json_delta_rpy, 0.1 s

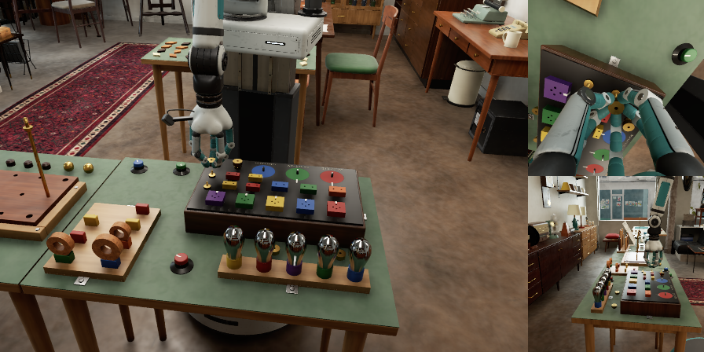R 434 52 119, 0 0 -100, -93 36 0, 19, tips 0 -17 146, 17 -6 147, 11 14 146, -10 14 147, -16 -5 146. Base. Camera 1265 424 633, -82 -23 -53, -29 96 3

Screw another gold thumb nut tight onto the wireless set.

{"arm": {"grip": 0.02}}
